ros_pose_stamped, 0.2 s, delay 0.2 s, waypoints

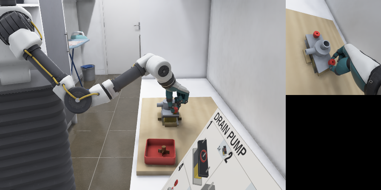R 568 -350 981, 0 0 -100, 96 29 0, 7, tips 12 32 124, 17 63 125, 6 44 70, -10 40 62, -21 39 56. Base. Camera 79 -1206 1390, 35 87 -33, 92 -38 -3
pose: {position: {x: 0.5682, y: -0.3497, z: 0.9810}, orientation: {x: -0.597, y: -0.803, z: 0.000, w: 0.002}}
gripper: {position: 0.0068}
thumb: {thumb_x: 0.0119, thumb_y: 0.0316, thumb_z: 0.1237}
index: {index_x: 0.0170, index_y: 0.0629, index_z: 0.1251}
middle: {middle_x: 0.0064, middle_y: 0.0438, middle_z: 0.0704}
ring: {ring_x: -0.0100, ring_y: 0.0403, ring_z: 0.0624}
little: {little_x: -0.0209, little_y: 0.0393, little_z: 0.0560}
base: {forward: 0.0000, left: 0.0000, turn_left: 0.000}

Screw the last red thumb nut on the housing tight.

pose: {position: {x: 0.5682, y: -0.3496, z: 0.9815}, orientation: {x: -0.762, y: -0.647, z: 0.002, w: 0.002}}
gripper: {position: 0.0000}
thumb: {thumb_x: 0.0203, thumb_y: 0.0616, thumb_z: 0.1107}
index: {index_x: 0.0210, index_y: 0.0339, index_z: 0.1121}
middle: {middle_x: 0.0065, middle_y: 0.0439, middle_z: 0.0664}
ring: {ring_x: -0.0099, ring_y: 0.0402, ring_z: 0.0583}
little: {little_x: -0.0207, little_y: 0.0393, little_z: 0.0532}
base: {forward: -0.0001, left: -0.0001, turn_left: -0.001}
